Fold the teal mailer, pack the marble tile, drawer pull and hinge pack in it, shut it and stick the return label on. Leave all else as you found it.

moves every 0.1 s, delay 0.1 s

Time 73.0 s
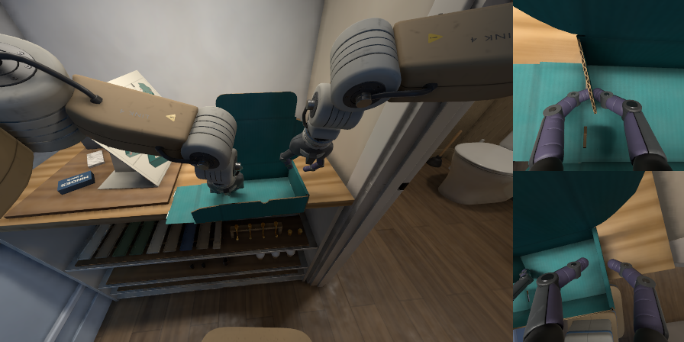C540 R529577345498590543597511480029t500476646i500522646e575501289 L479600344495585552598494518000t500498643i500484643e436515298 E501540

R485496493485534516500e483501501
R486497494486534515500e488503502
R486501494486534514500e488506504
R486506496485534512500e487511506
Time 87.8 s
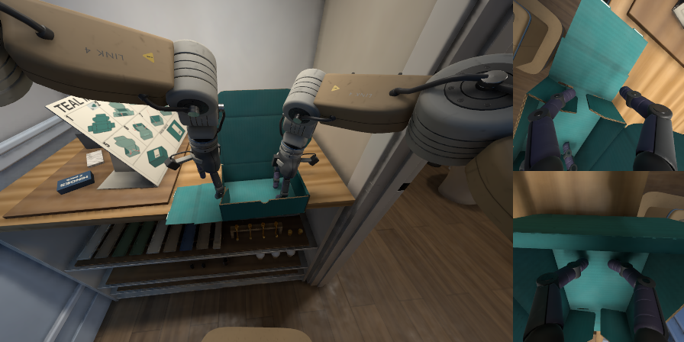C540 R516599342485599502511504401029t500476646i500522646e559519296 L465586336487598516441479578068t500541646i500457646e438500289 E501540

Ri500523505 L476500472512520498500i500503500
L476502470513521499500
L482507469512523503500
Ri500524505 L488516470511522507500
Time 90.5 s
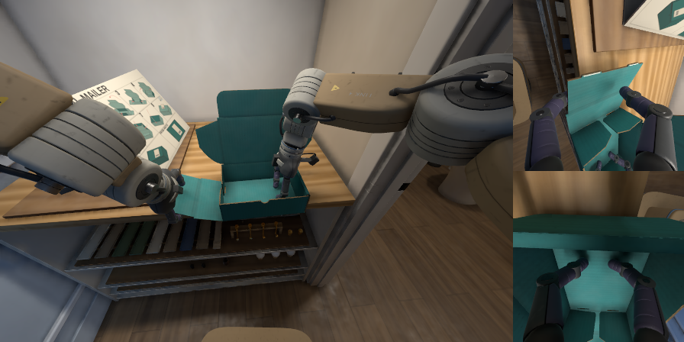C540 R516599343485599502511504401029t500476646i500523646e559519296 L448587326489582556493443582065t500541646i500459647e417495284 E501540

L504466499504500500500e498481481
L508467500503500500500e501483482
Ri500527504 L515470501e505487486
L521473502500500499500e509490490
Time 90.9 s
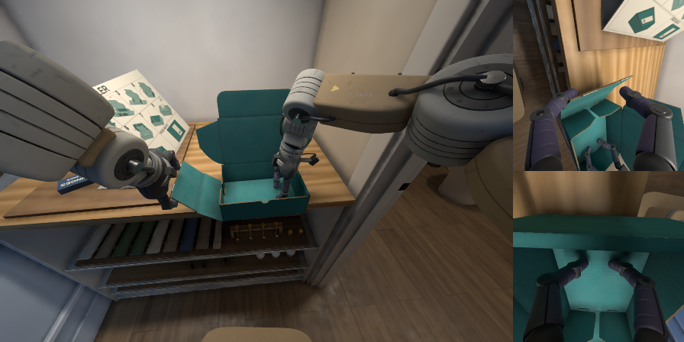C540 R516599343485599502511504401029t500476646i500522646e559519296 L450573326489579560493439579065t500541646i500460647e416487276 E501540

R500511497 L525478505497500498500e512494495
L529482507493499497500
L529489508488498496500
L528493509484496495500
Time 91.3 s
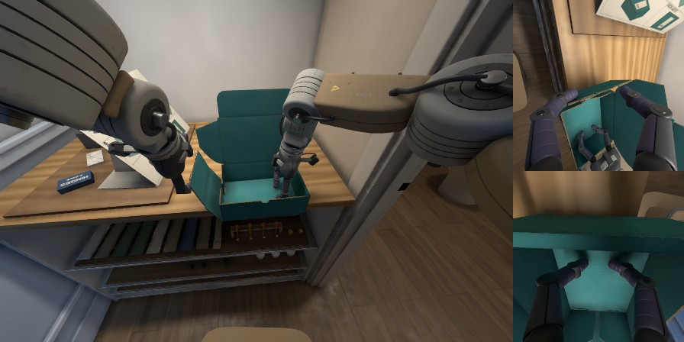C540 R516599343485599502511504401030t500476646i500523646e559519296 L461564328491583554491445583064t500541646i500460647e421484273 E501540

L524498508481495494500
Ri500526505 L520502506479496494500
L515504502478498495500
L512505497479500495500
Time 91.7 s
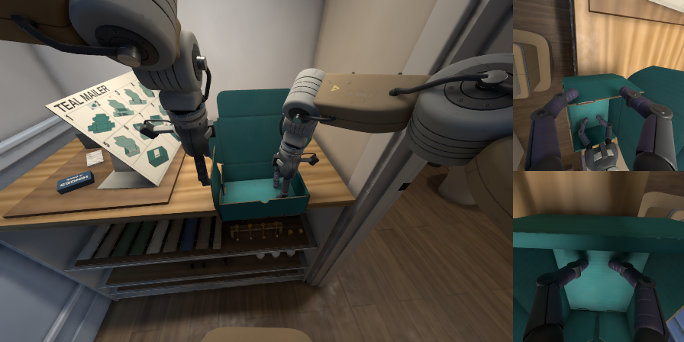C540 R516599343485599502511504401030t500476646i500523646e559519296 L471565330495596527482472594063t500541646i500461647e429487279 E501540

L511505486485503494500
L512505475491505494500
L514504470495504496500i500499500
L517504472498503497500i500498500
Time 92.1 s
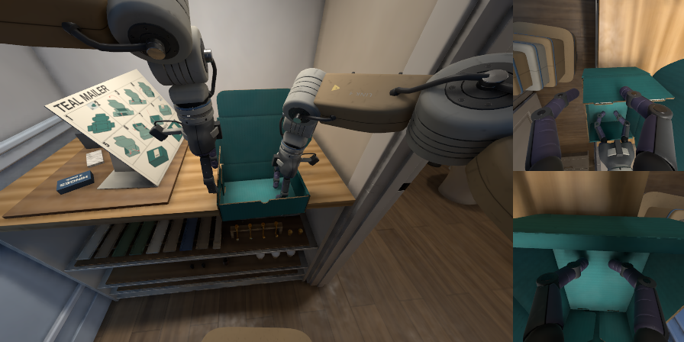C540 R516599342485599502511504401030t500476646i500523646e559519296 L476567323504600508486493599063t500541646i500462646e431491282 E501540

L522507480501502499500
Ri500525505 L525512489505500500500t500499500
L525519498509500501500t500498500e518505504
L521523505512500501500e519506504
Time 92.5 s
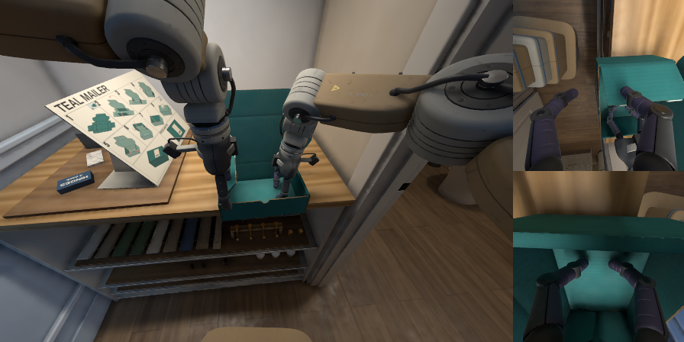C540 R516599342485599502511504401030t500476646i500523646e559519296 L485572317505599512487489598065t500542646i500460646e433492283 E501540

L513521512512499501500t500498500
L507518516512499501500
L503514517509500501500
L501510515506500501500
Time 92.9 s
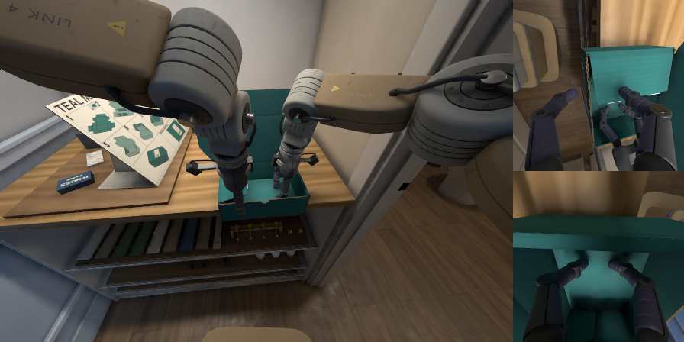C540 R516599343485599502511504401029t500476646i500522646e559519296 L490580322502596529486472595063t500539646i500460646e439495285 E501540

L500505510504500500500t500501500
hold
hold
Ri500525505
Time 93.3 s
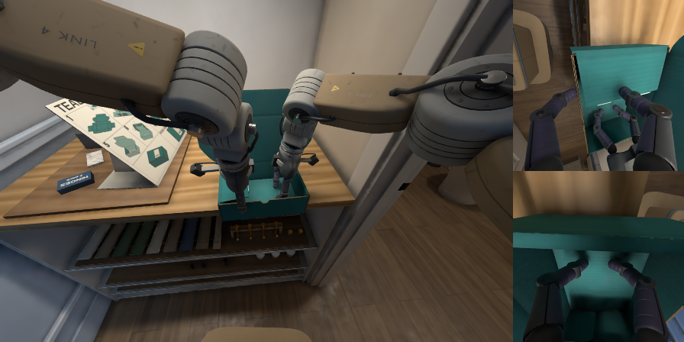C540 R516599343485599502511504401029t500476646i500522646e559519296 L490582326502594533486468594064t500539646i500459646e441497286 E501540

L500501500t500502500
L501508501t500502501
L501515503499499502500
L499518503498499503500
